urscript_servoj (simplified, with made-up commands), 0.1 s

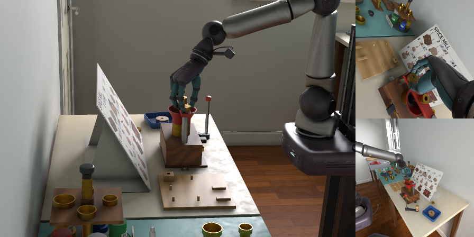R joints -40 7 -40 103 35 43 -51, 514 92 201, 0 0 -100, 84 54 0, 26, tips 15 25 124, 24 66 126, 6 66 126, -10 40 66, -21 40 59. Torso joints 559. Base. Camera 776 1777 801, -13 -93 -35, -99 12 4
servoj([-0.6949, 0.1287, -0.7045, 1.8020, 0.6083, 0.7585, -0.8937])
rq_move(187)
set_thumb([0.015, 0.025, 0.124])
set_index([0.024, 0.066, 0.126])
set_middle([0.006, 0.066, 0.126])
set_ring([-0.010, 0.040, 0.066])
set_little([-0.021, 0.040, 0.059])
set_torso([0.559])
set_base([0.000, 0.000, 0.0000])

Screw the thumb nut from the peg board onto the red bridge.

servoj([-0.8642, 0.0738, -0.7561, 1.8506, 0.2185, 0.6062, -0.2561])
rq_move(240)
set_thumb([0.019, 0.059, 0.111])
set_index([0.021, 0.048, 0.120])
set_middle([0.005, 0.052, 0.119])
set_ring([-0.010, 0.040, 0.063])
set_little([-0.021, 0.040, 0.057])
